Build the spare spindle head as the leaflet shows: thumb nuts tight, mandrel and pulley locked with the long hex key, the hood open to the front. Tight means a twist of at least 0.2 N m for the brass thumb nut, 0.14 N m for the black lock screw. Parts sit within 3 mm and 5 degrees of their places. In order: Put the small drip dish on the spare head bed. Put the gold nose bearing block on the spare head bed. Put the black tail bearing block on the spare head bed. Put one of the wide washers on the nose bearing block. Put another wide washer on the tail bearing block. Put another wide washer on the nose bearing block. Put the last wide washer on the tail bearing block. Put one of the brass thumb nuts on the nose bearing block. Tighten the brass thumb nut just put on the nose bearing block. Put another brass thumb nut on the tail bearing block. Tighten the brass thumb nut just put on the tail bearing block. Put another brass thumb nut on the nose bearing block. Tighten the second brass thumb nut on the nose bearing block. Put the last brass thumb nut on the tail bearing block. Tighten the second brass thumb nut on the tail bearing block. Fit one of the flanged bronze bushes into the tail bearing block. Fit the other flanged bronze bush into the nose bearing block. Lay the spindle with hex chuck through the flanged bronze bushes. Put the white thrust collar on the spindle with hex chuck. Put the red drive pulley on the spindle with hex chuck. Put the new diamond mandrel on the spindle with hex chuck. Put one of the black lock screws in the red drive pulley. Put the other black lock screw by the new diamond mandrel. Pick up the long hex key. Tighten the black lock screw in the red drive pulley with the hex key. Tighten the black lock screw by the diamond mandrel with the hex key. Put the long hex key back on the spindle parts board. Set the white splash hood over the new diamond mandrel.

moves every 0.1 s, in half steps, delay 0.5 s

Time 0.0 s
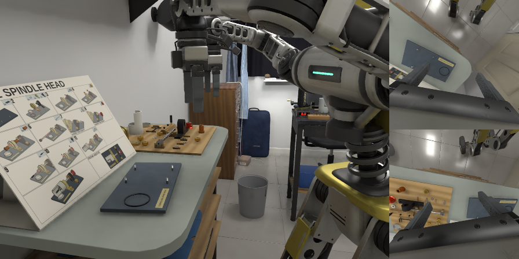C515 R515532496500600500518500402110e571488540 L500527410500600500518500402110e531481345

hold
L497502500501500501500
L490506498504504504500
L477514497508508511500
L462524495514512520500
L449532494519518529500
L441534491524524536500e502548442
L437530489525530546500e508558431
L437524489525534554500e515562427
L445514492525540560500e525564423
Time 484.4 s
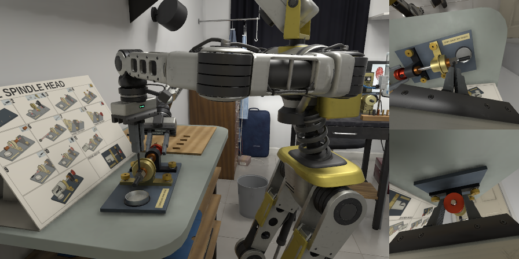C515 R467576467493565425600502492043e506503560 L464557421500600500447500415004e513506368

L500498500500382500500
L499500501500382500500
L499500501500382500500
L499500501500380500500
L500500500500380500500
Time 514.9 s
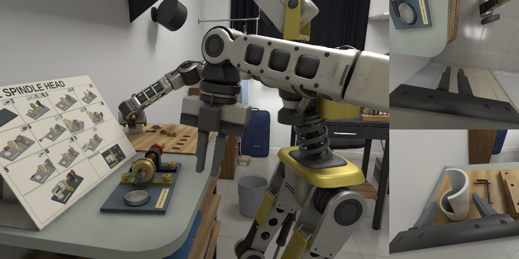C515 R429577574491550586599500510084e496517544 L506550369485599498592513464017e571511329

hold
hold
hold
hold
hold
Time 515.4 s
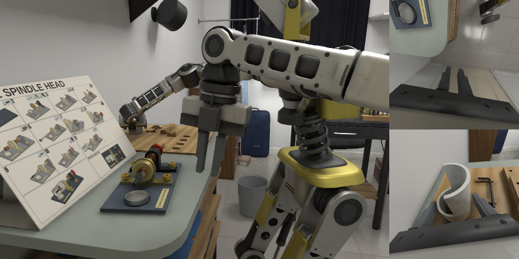C515 R429581576491550586599500511084e496519543 L506550369485599498592513464017e571511329

R500500500500500500490
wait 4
R514480489493496498500
R531460475485492496500
R553452457472488491500
R573458440462484487500e554438581
R585460429458480485500e564448580
R589458425455478485500e574460576
R592456422454478487500
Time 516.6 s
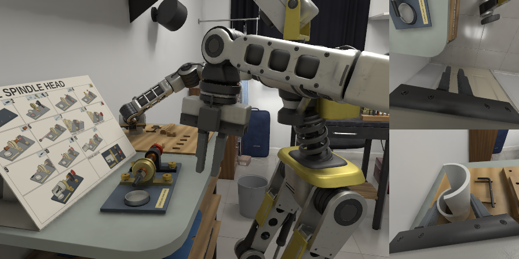C515 R429581576491550586599500511067e497517546 L506550369485599498592513464017e571511329

R593454421454476487500
R593454421453474489500
R590454421452474491500
R590454421453474492500
R589454422456474492500
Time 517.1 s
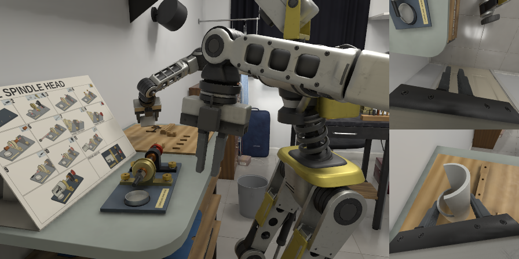C515 R448569559485577561596496529067e512503566 L506550369485599498592513464017e571511329

R575460436463478494500
R554470453472484494500
R532482472483490497500
hold
hold
